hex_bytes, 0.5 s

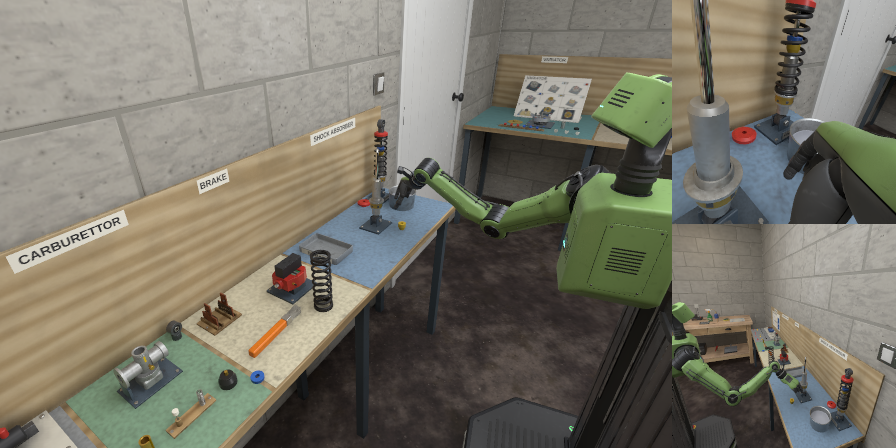R 212 651 1359, -40 91 9, 13 -4 99, 40, tips 15 9 124, 15 85 126, 6 43 74, -10 40 66. Base. Camera 768, -2 48 88, 100 3 0

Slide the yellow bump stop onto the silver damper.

58C7368AB8097438FC957800800800800800800800800800800800800800800800
